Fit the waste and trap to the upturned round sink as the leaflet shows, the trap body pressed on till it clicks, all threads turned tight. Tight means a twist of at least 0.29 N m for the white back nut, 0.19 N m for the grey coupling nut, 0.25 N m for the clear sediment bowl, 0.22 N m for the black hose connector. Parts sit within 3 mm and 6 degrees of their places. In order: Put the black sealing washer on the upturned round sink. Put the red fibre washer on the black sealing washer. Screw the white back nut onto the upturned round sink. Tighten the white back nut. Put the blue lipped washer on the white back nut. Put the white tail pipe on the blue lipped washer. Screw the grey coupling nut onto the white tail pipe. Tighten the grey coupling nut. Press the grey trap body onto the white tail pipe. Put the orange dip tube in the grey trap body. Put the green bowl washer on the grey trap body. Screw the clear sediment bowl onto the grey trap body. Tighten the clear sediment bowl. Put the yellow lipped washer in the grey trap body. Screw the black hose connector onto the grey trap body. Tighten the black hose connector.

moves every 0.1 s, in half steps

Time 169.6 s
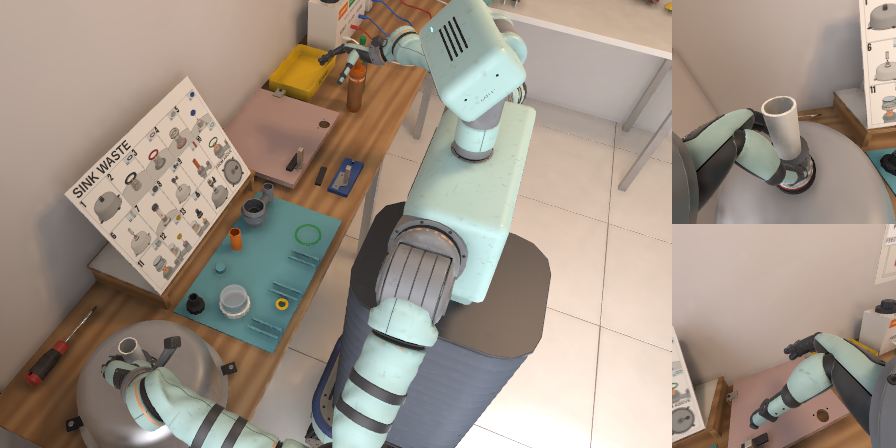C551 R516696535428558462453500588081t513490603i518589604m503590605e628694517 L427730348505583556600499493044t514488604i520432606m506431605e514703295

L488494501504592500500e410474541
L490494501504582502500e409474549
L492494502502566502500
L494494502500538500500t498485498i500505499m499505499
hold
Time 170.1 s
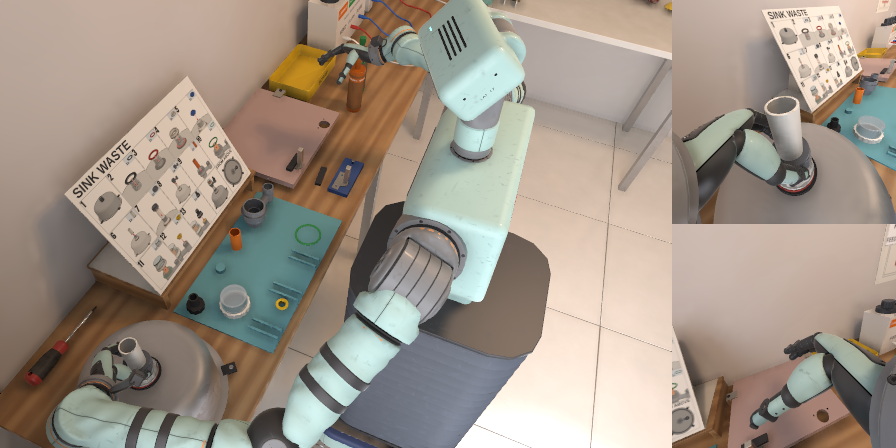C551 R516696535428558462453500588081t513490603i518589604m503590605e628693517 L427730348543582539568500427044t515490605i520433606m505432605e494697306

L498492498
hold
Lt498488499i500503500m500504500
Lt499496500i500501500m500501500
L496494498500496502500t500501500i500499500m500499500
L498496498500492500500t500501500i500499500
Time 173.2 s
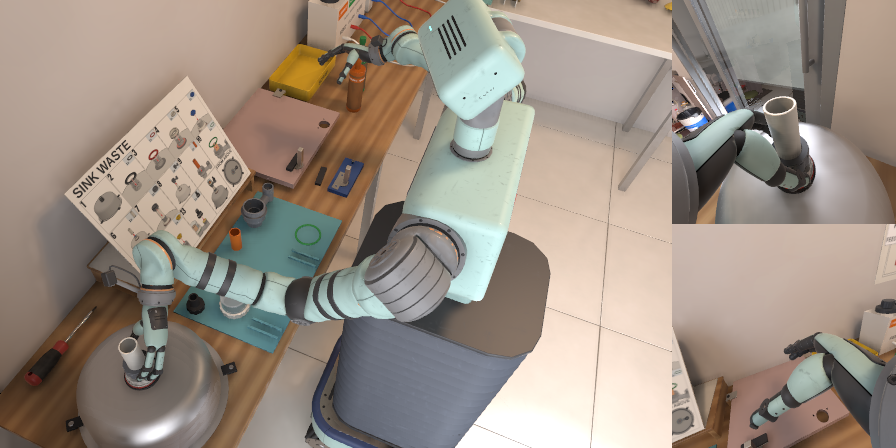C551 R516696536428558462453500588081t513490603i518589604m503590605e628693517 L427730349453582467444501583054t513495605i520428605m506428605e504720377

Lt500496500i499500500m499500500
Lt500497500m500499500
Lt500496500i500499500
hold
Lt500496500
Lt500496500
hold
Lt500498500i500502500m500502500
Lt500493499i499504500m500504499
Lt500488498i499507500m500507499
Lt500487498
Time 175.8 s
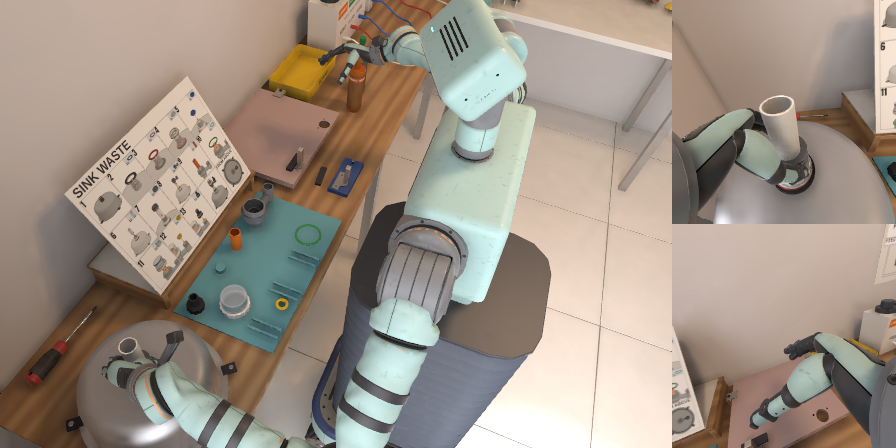C551 R516696535428557462453500588081t513490603i518589604m503590605e628694517 L427731349500583556600499502044t516488605i521432606m506430605e518705295

L486496495504594500500e423466518
L486496499504594500500t496486498m500505500e408474541
L488494499502582502500e409474549
L490494499502566502500e421474548
L492494500502538500500
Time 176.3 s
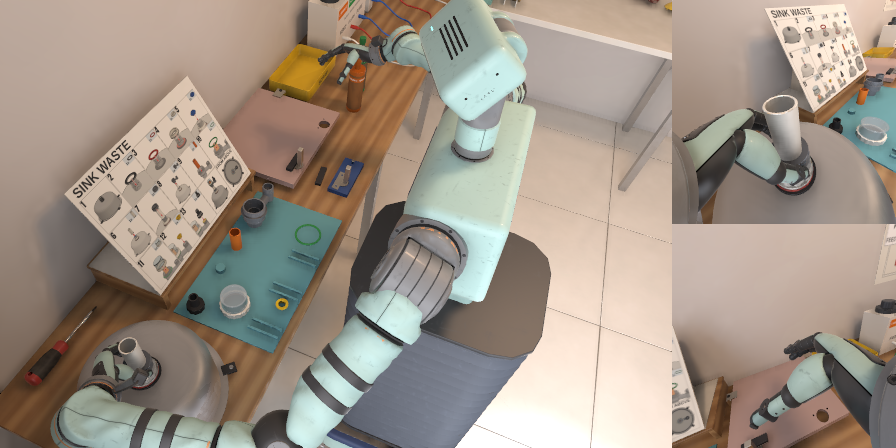C551 R516696535428558462453500588081t513490603i518589604m503590605e628693517 L427731349542581540569500428045t516489605i520432605m506432605e496698304

L494494498500512500500t495485497
hold
hold
Lt496488498i500502500m500503499
L494496498500498500500t499496500i500501500m500501500
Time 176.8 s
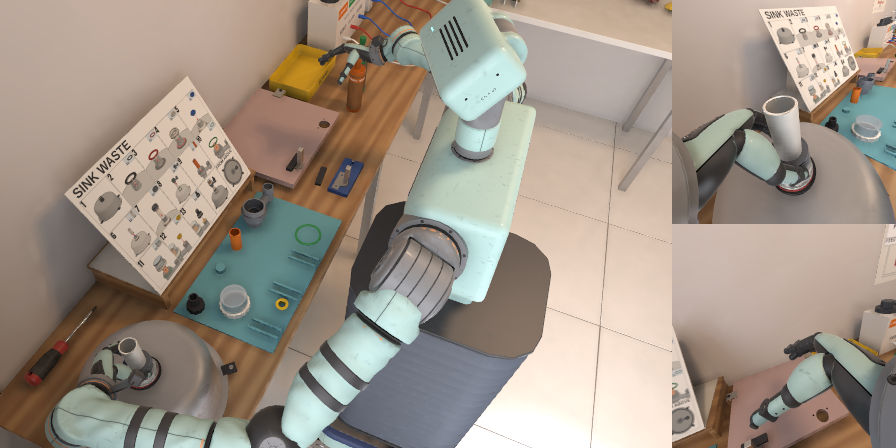C551 R516696535428558462453500588081t513490603i518589604m503590605e628693517 L427730349543582539568499426045t515490605i520432605m506431605e494697306

L496494498500492500500t501500500i500499500m500499500
L496494496500484502500t500501500
L498496496500468502500t500501500i500498500m500498500
L504498496500450500500t500501500i500497500m500497500
L508498494500424500500t499503500i500495500m500495500
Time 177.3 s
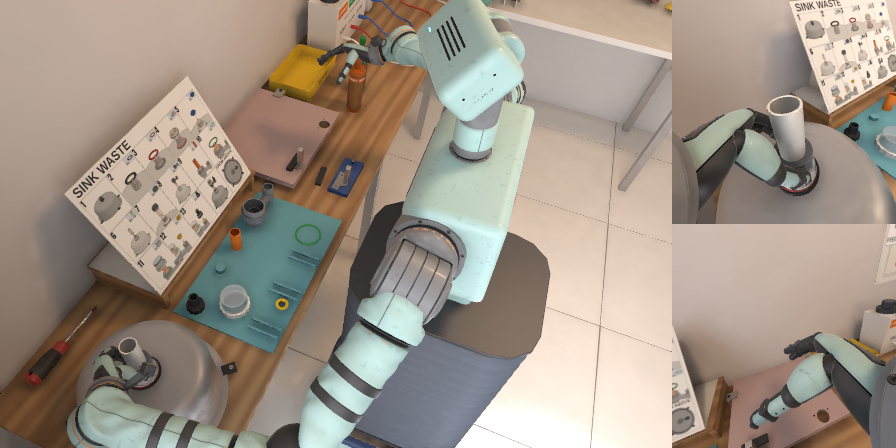C551 R515696535428558462453500588081t513490603i518589604m503590605e628693517 L426731348528582550588499452052t515494605i520430605m506429605e502699300

L512498497498402500500t499503500e593516451
L514496499500396500500t498502500e584524470
L514496505502394502500e566550507
L510498507500392502500t499500500e543582552
L506496504498392502500t499499500e519598595
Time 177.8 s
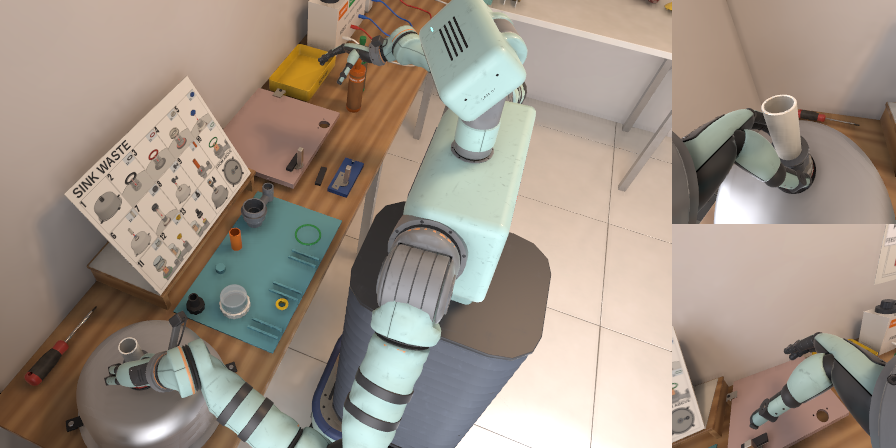C551 R516696535428558462453500588081t513490603i518589604m503590605e628693517 L427731348474582551588498547058t513496605i520426605m506425605e521710298

L504496504498390502500
L504496506498388502500
L504496508498388502500
L503498510496390500500
L503498512496390498500e448498688
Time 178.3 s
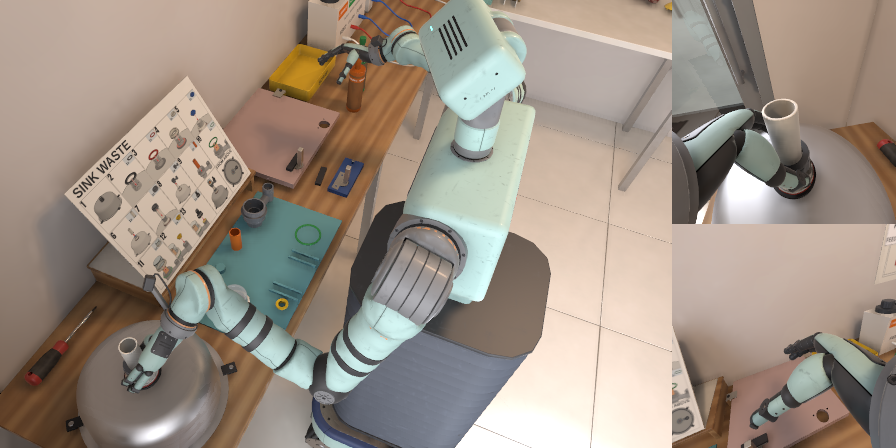C551 R516696536428558462453500588081t513490603i518589604m503590605e628693517 L427730348442582503503498600057t513496605i520426605m506425605e516730343

L501498514498392498500
L501498512496410498500
L501496510496432496500e456448614
L502496506498462498500e474462573
L502498504498488498500
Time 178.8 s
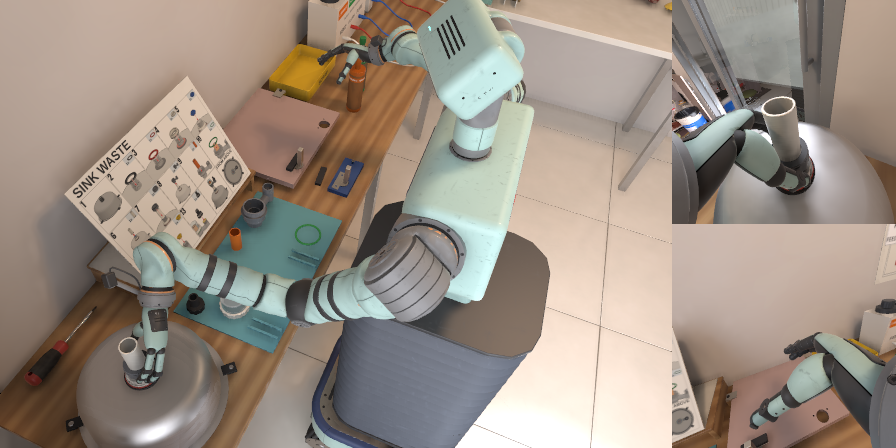C551 R516696536428558462453500588081t513490603i518589604m503590605e628693517 L427730349452582468444500583057t513495605i520426605m506425605e504720376

L502498502
hold
Lt500498500i500503500m500503500
Lt500496500i500506500m500505500
Lt500496500
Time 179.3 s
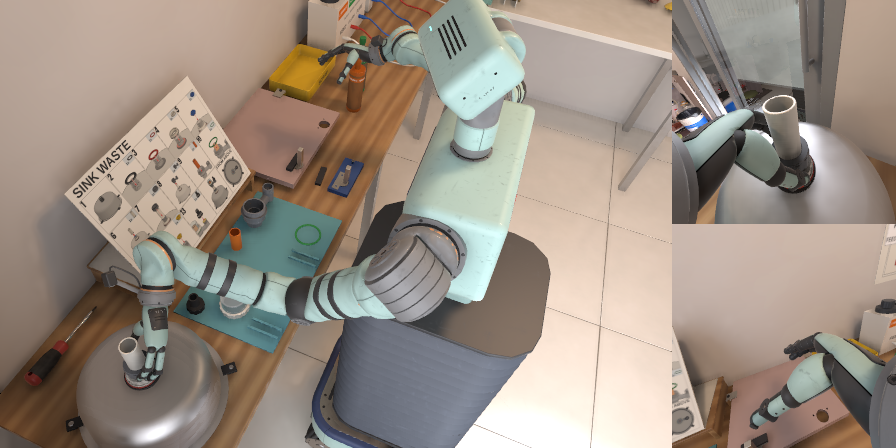C551 R516696536428558462453500588081t513490603i518589604m503590605e628693517 L427730349453582468444500583052t513493605i520429605m506428605e504720377

Lt500496500i500502500m500505500
Lt500496500i499500500m499500500
Lt500496500
Lt500496500m500499500
Lt499500500i500501500m500501500
Lt500493499i500506500m500506499
Lt501486498i500510500m500510498
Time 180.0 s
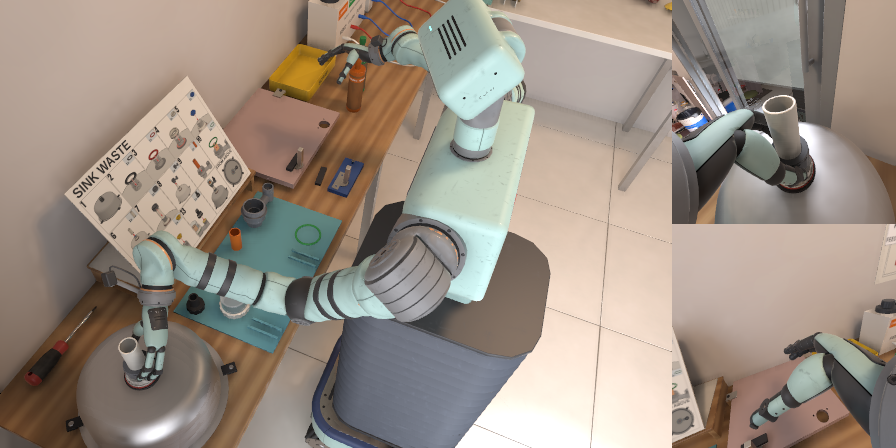C551 R516696536428558462453500588081t513490603i518589604m503590605e628693517 L427730349453582468444501583047t513489605i520429605m505429605e504720377

L502498496502504500500t501480496i499512499m500512497
L502498496502522500500m500510498e514522465
L502498494500546500500t501479496i499512499m500511498
L503498490500568500500t501480496
L503498488502582500500e548542380
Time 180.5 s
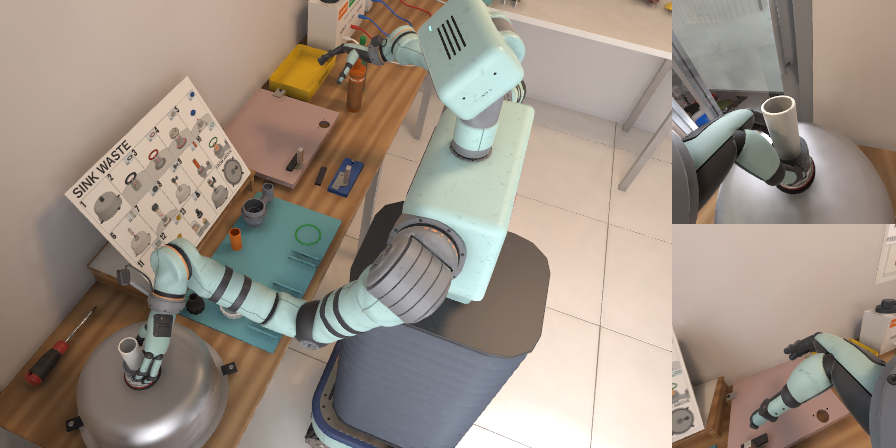C551 R516696536428557462453500588081t513490603i518589604m503590605e628693517 L427730349445582485473500596044t513488604i520431605m505430605e511727365

L501498488502588500500e545528358
L499500490500590500500e543512360
L499500490500590500500
L497498490502590500500
L495500490502590500500e522450347
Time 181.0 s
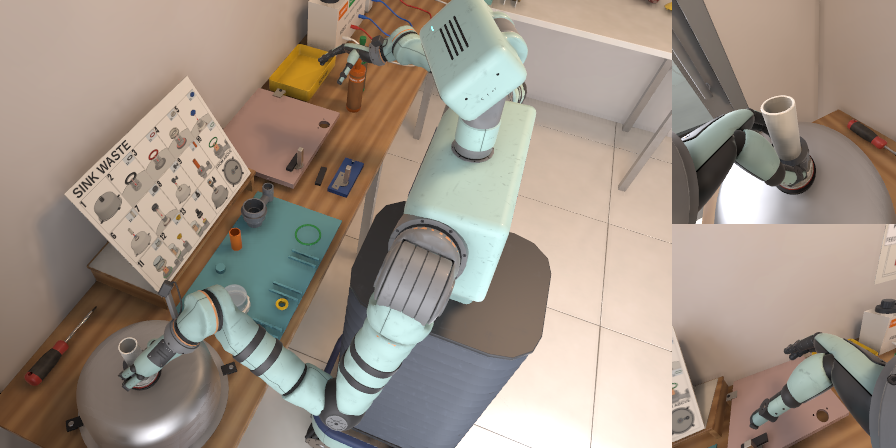C551 R516696535428557462453500588081t513490603i518589604m503590605e628693517 L428730349452583531554500584044t513488604i520432606m505431605e522728327

L492500492502590500500
L492500494502590500500
L492500494502590500500
L490500495502586498500e472420428
L490498495502580500500e460440464
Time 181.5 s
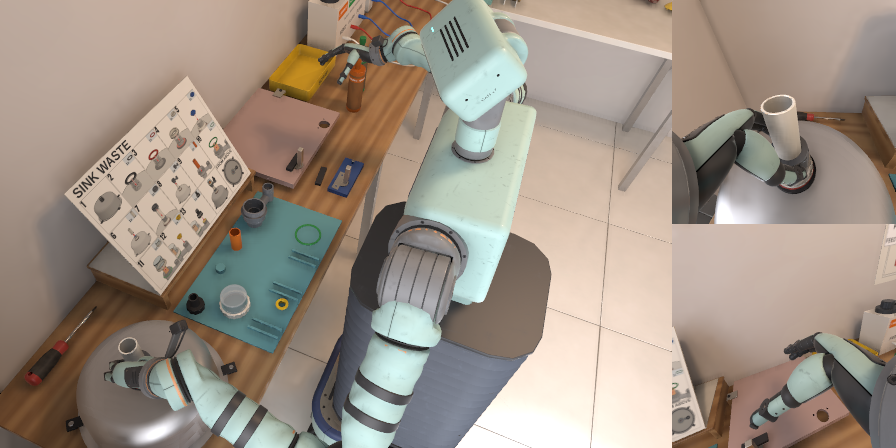C551 R516696535428557462453500588081t513490603i518589604m503590605e628693517 L427731348493583556599499515044t513488604i520432606m506431605e520707296

L490498497502570500500e456462490
L490498497502558500500
L492496500502546500500
L494496500502534500500
L496496500502520500500i499510499m500508499
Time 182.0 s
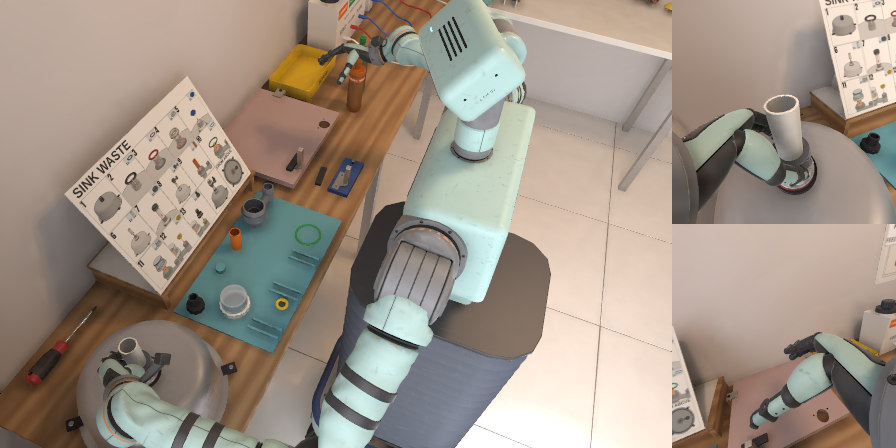C551 R516696535428558462453500588081t513490603i518589604m503590605e628693517 L427731348521582554594500465044t515489605i520432606m505433604e509701297

hold
hold
L498496502500514500500t497477496
L496496502500526500500
L496496502500526500500
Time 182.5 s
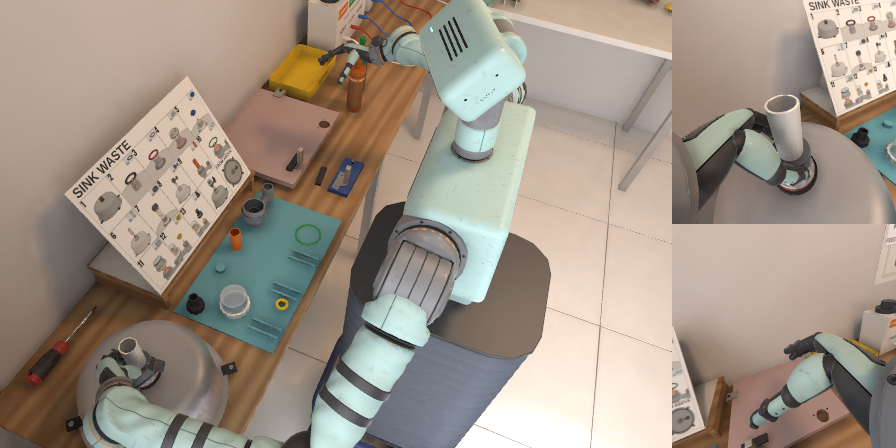C551 R516696535428558462453500588081t513490603i518589604m503590605e628693517 L427731348527582551589500454044t516490605i519433606m505433604e506700298

L498496502500522500500
Lt496477496m501506500
hold
hold
L498496502500516500500t495477495
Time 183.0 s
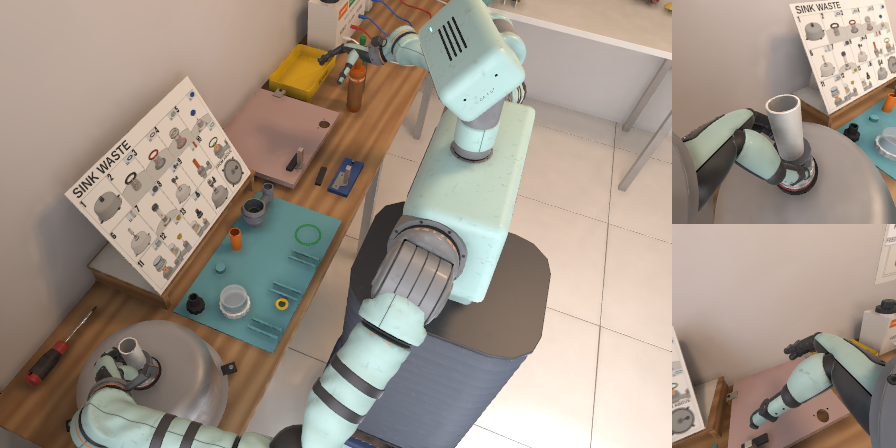C551 R516696535428558462453500588081t513490603i518589604m503590605e628693517 L426731348531582549584500446044t516490605i519433606m505433605e503700300

L498496502500528500500
L498496504500528500500
L498496504498522500500t494478495
L498496502498514500500
L498496500500506500500
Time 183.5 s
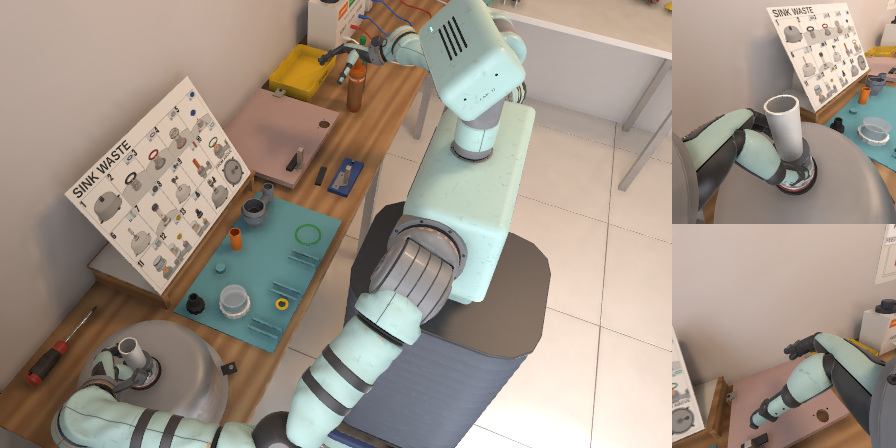C551 R516696535428558462453500588081t513490603i518589604m503590605e628693517 L427731348540582541572500431044t515489605i519433606m505433605e496697304

hold
hold
L498496498500500500500t496489498i500504499m500504499
L498496498500498500500t499500500i500501500m500501500
L498496498500494500500t500501500i500499500m500499500
L498496498500486500500t500501500i500498500m500498500
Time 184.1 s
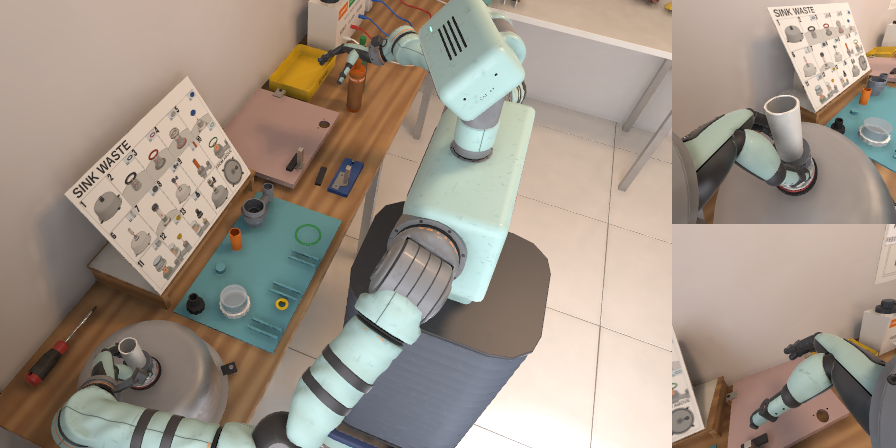C551 R516696535428558462453500588081t513490603i518589604m503590605e628693517 L426731349539582542574500432047t516492605i520432605m505432605e497698304

L502498496500470500500t500501500i500497500m500497500
L506496496500452500500t499501500i500497500m500497500
L508498496500432500500t499504500i500495500m500495500
L508498496500418500500t498504500e578514460
L510498499500414500500t498502500e569518474
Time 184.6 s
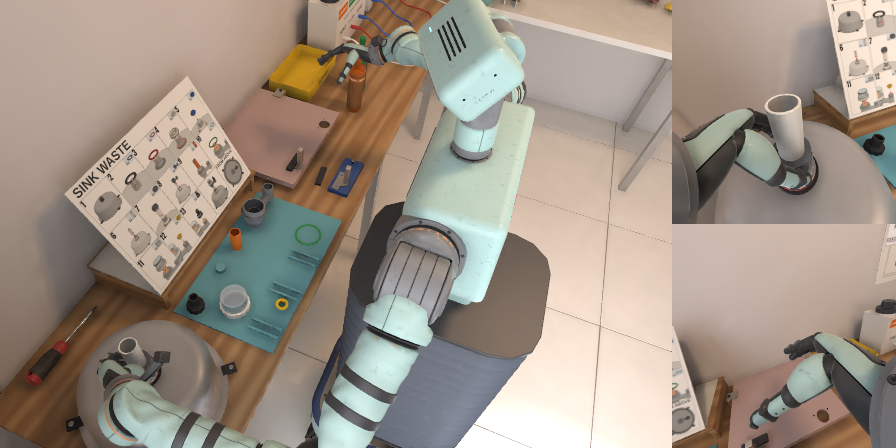C551 R516696535428558462453500588081t513490603i518589604m503590605e628693517 L426731348514582555598498478056t515496605i520427605m505427605e512700294

L512496503500414502500t498500500e558532497
L510496505500412502500e545558528
L508496502500410502500e527578559
L506498502500410502500e510586587
L504498504498410500500
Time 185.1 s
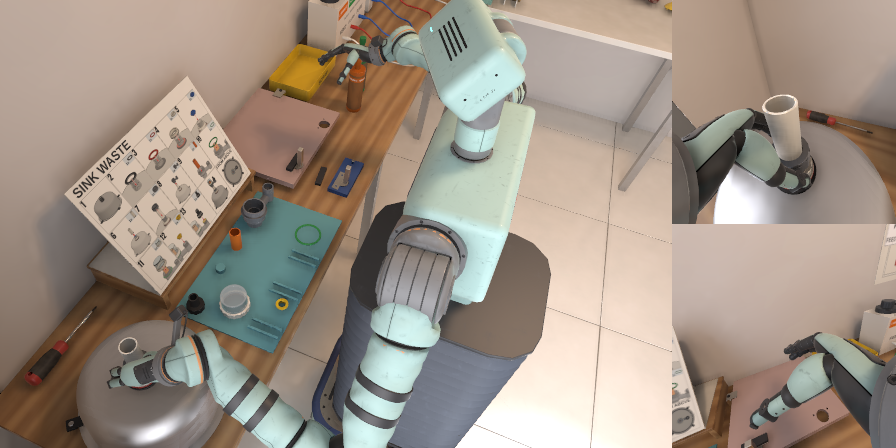C551 R516696535428558462453500588081t513490603i518589604m503590605e628694517 L427731348467582548582499558057t513496605i520426605m505426605e523716304

L504496506498408500500
L504496506498410500500
L504498508496420500500
L504500508496434498500e474516619
L504500506498462498500
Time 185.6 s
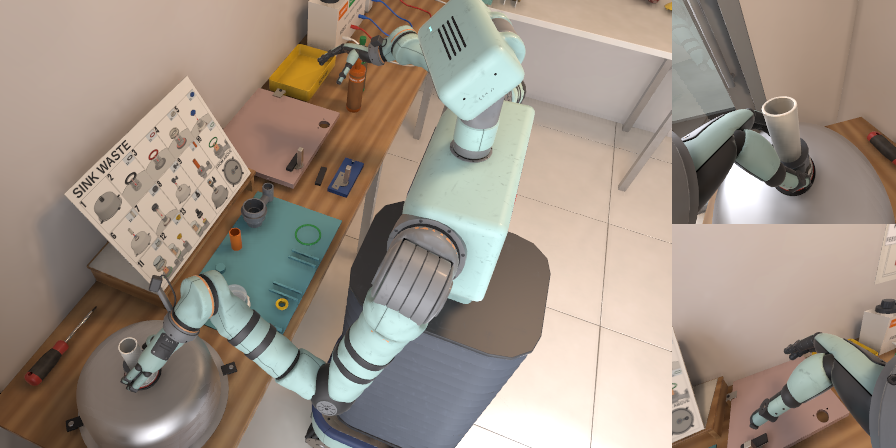C551 R516696536428558462453500588081t513490603i518589604m503590605e628693517 L427730349443582512519499598057t513496605i520426605m505426605e517730340

hold
L502500498498498498500
hold
Lt500499500i500502500m500503500
Lt500497500i500504500m500505500
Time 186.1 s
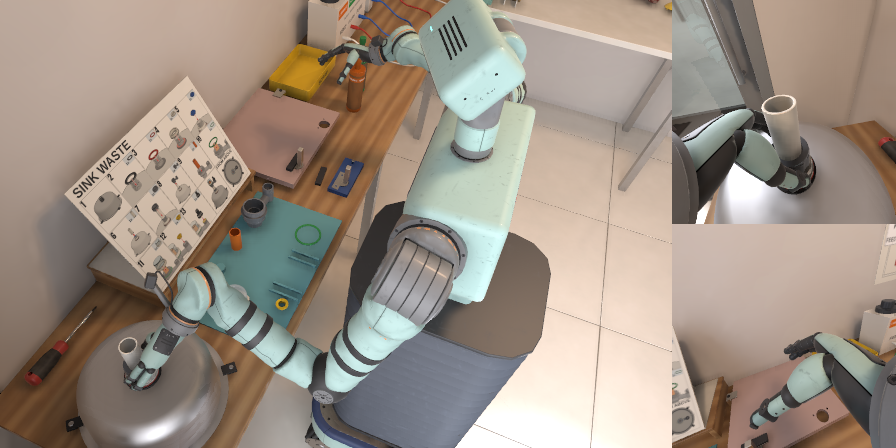C551 R516696535428558462453500588081t513490603i518589604m503590605e628693517 L428731349444582508513500599057t513496605i520426605m505426605e516730343

Li500504500m500505500
Lt500496500i500505500m500505500
Lt500497500i500505500m500499500
Lt500496500i501500500m500499500
Li500499500m500499500
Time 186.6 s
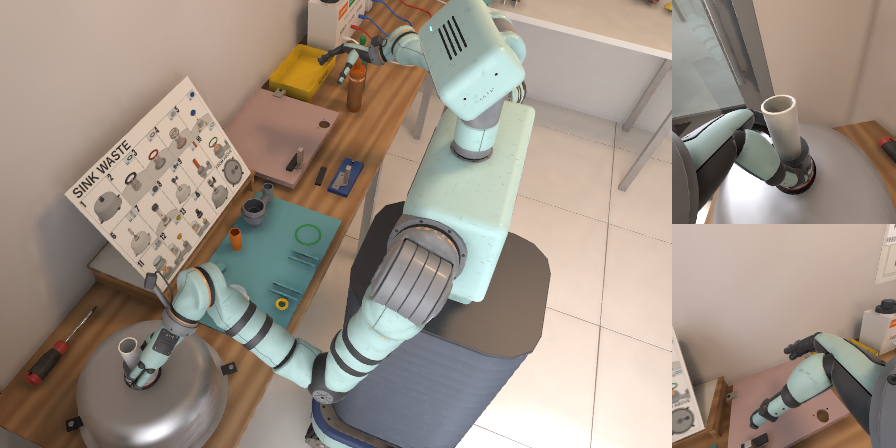C551 R516696535428558462453500588081t513490603i518589604m503590605e628693517 L428731349444582508513500599049t513492605i520431606m505429605e516730343

Lt500496500
Lt500496500
Lt500500499m500501500
Lt500493499i500505500m500505499
Lt501485498i500509499m500509498
Lt501480497i499511499m500511498
L500496498500504500500
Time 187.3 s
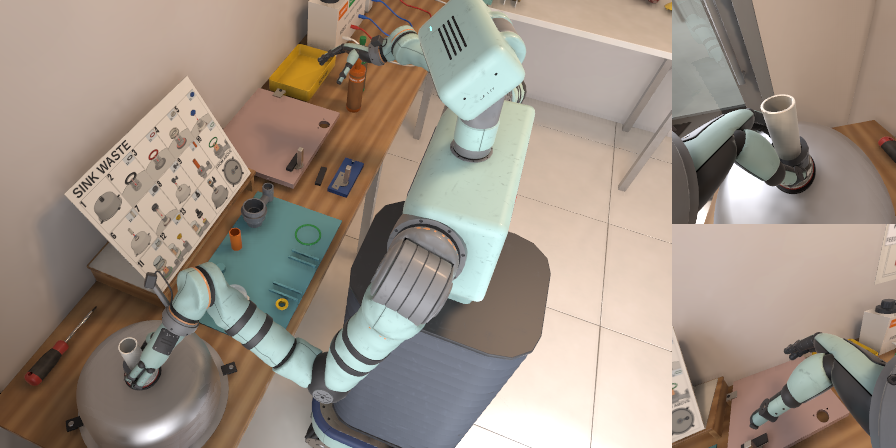C551 R516696535428558462453500588081t513490603i518589604m503590605e628693517 L428731349444582508513500599045t513489604i520431605m505430605e516730343

L500496496500508500500t501479496i499511499m500511498
hold
hold
L500496498500514500500
L500496496500526500500
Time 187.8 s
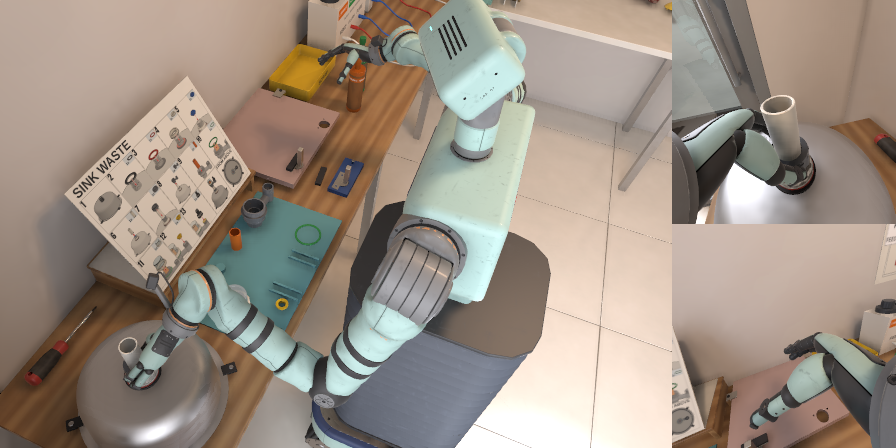C551 R516696536428558462453500588081t513490603i518589604m503590605e628693517 L427731349445583512521500598044t513488605i520432605m505431605e517730340

L500496496502526502500
L502496496502522502500
L502496496500514500500
hold
Lt497478496m500509499
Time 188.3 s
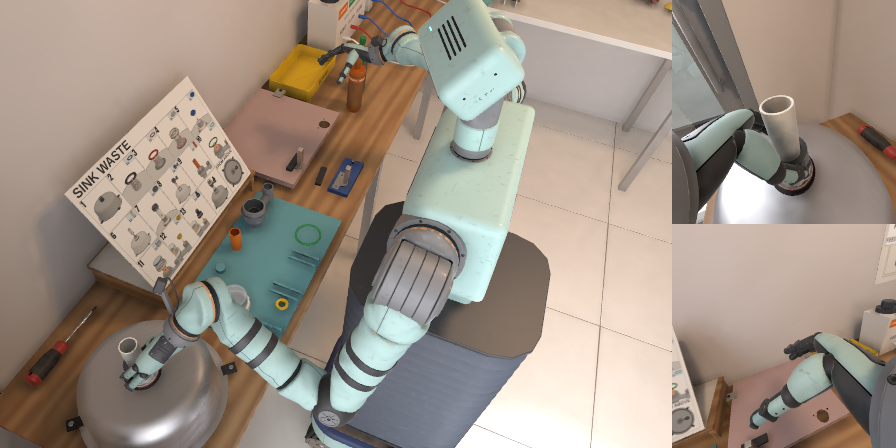C551 R516696535428558462453500588081t513490603i518589604m503590605e628693517 L427731349447582520535500594043t516489605i520433605m505432605e518729332

hold
hold
hold
L502496496502518500500t496479495i500509499e504490462
L502496494502534500500
L502496494502534500500
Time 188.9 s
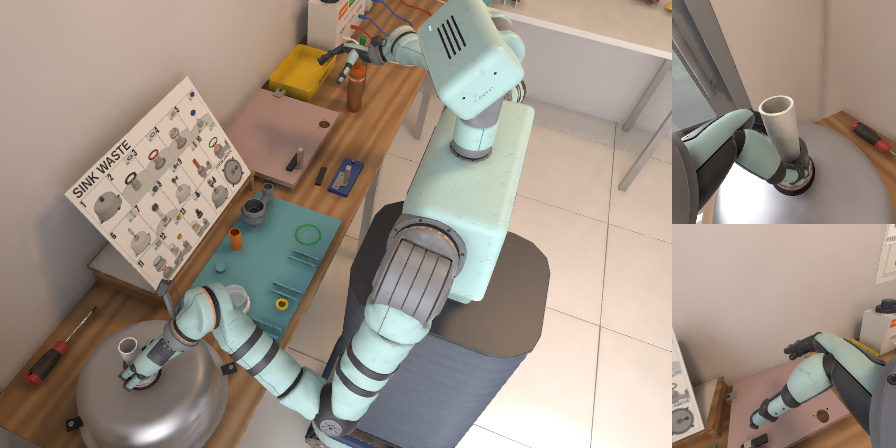C551 R516696536428558462453500588081t513490603i518589604m503590605e628693517 L427731349449582524543500590043t516488605i520433605m504432605e519727326

L502496494502528500500t494479496
L502496496500518500500
Lt491479495i499508499m501509498
hold
hold
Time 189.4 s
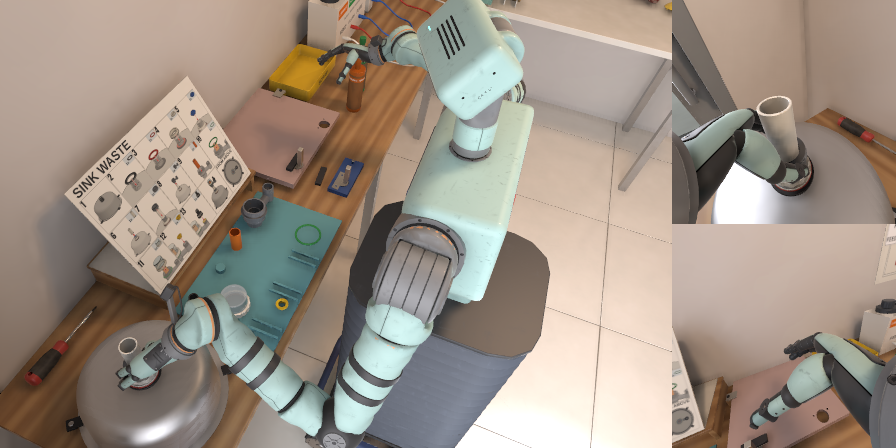C551 R515696536428558462453500588081t513490603i518589604m503590605e628693517 L427731349453582532556500583042t516487605i520434605m505431605e520725320

L504496492502514500500
L504496492502526500500e507476448
L505496490500528500500t490480495m501510499
L507494490500524500500
L507494490502516500500
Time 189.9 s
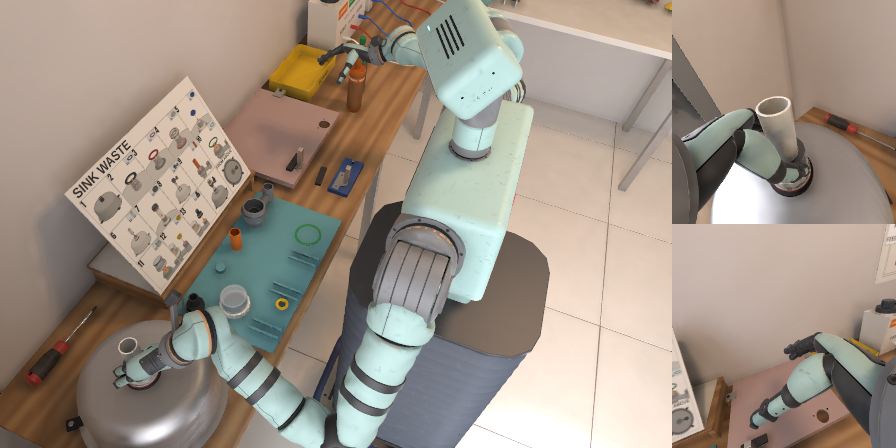C551 R515696536428558462453500588081t513490603i518589604m503590605e628693517 L426731349460582540570500571042t518487605i520434605m505431605e521721311

Lt488480495m501510498
hold
L507496490500502500500
hold
hold
L507494490500516500500
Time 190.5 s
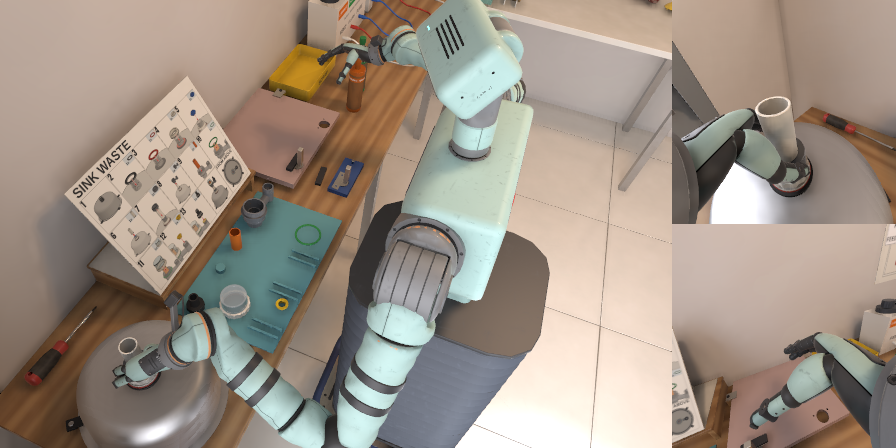C551 R515696536428558462453500588081t513490603i518589604m503590605e628693517 L426731349460582541571500571041t517487605i520434605m505432605e521720311

L505494488500528500500
L505496486500528500500
L507496486502524500500t498480496i499507499m499510498
hold
L503496490500506500500
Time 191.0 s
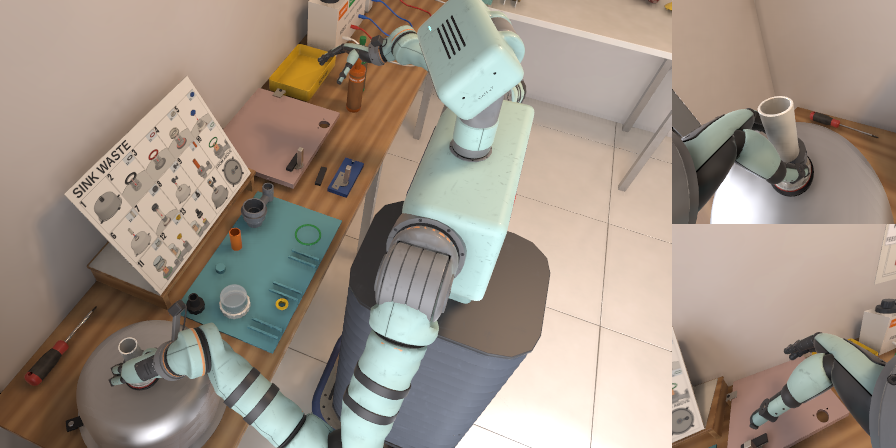C551 R516696536428558462453500588081t513490603i518589604m503590605e628693517 L427731349468582548583500556042t517488605i520434605m506432605e522715303

hold
hold
L503496490500516500500
L501496490500532500500
L501496490502534500500
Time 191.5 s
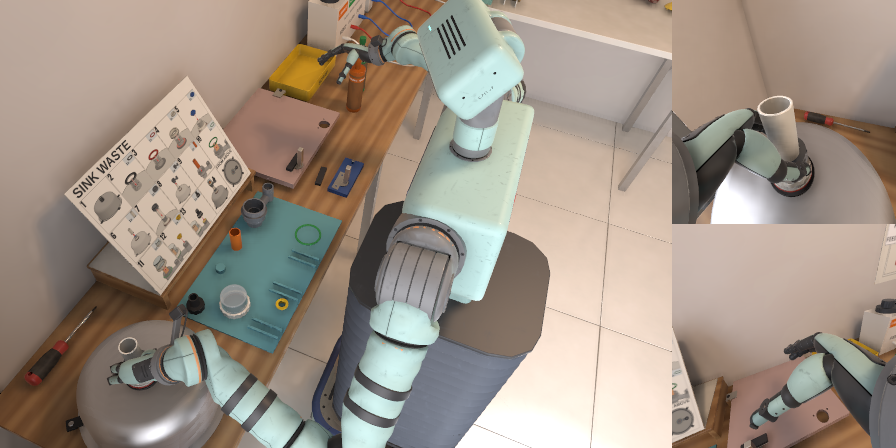C551 R516696536428558462453500588081t513490603i518589604m503590605e628693517 L427731349474582551589500545041t520487605i520434605m505432605e522712300

L501494490502528498500
L503494490502516498500t492480495m501508499
L503494490
L503494490500504500500t489480495
hold
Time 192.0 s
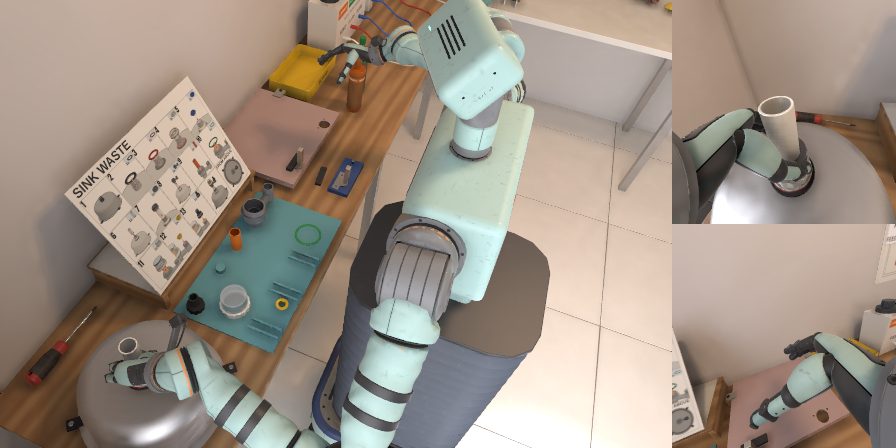C551 R516696536428558462453500588081t513490603i518589604m503590605e628693517 L427731349481582554594500534041t521487605i520434605m505432605e521708296

L502494492502506500500
L500496492502516500500
L501496490500526500500t489479496
L501496488500526500500
L499496488502522500500
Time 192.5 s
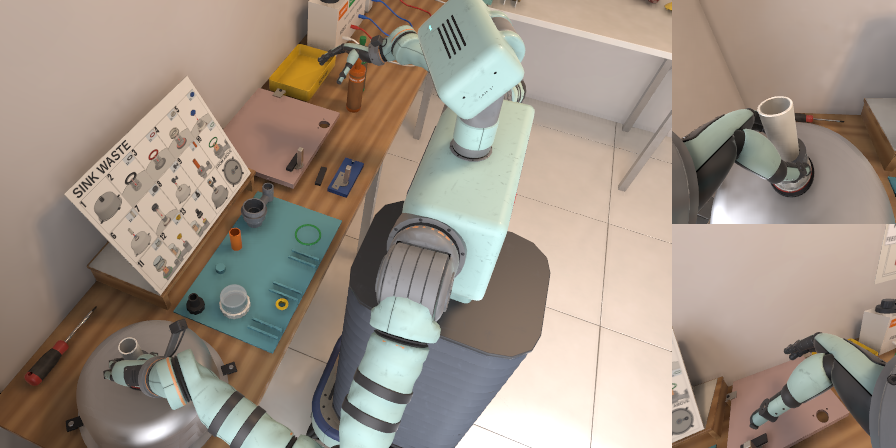C551 R516696536428557462453500588081t513490603i518589604m503590605e628693517 L427731349488582556598500520042t519488605i520434605m506432605e520704293

L499496490500514500500t490480495
hold
L501496490
Lt489479495i500507499
Lt494485497i500506499m500506499
Lt497495500i500502500m500502500
Lt500501500i500499500m500499500
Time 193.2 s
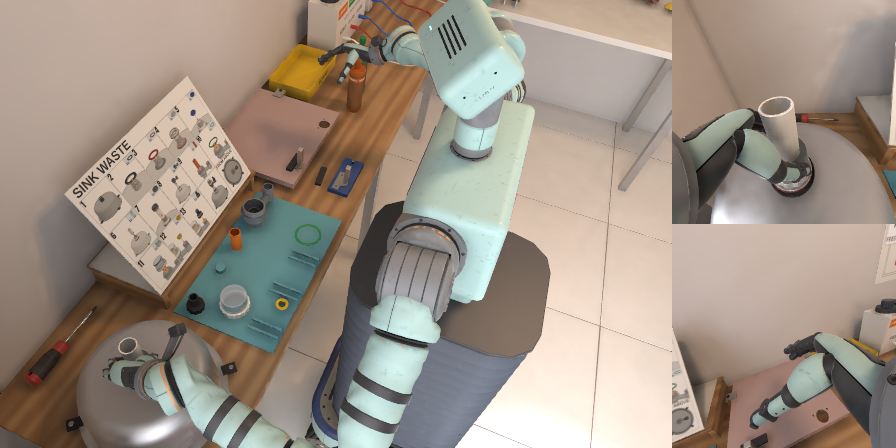C551 R516696536428558462453500588081t513490603i518589604m503590605e628693517 L427731349491582556599500515042t520488605i520434605m506432605e519702292

Lt499501500i500498500
Lt499501500i499498500m500498500
Lt499501500i499498500m500497500
Lt498505500i499495500m500494500
Lt494507499i500492500m500493500
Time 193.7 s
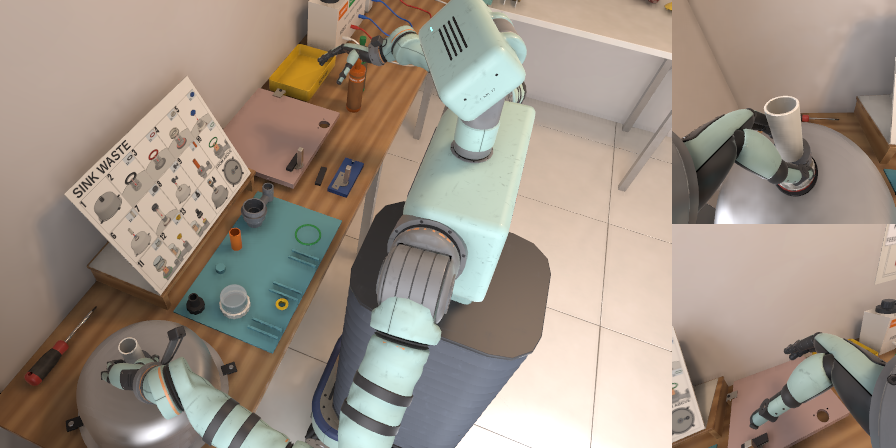C551 R516696535428558462453500588081t513490603i518589604m503590605e628693517 L427730348492582557599500514051t520493605i519431605m506429605e519702292

Lt492507499m500496500
Lt495503500i501496500
Lt497500500i500499500
hold
L502494498
L503482490
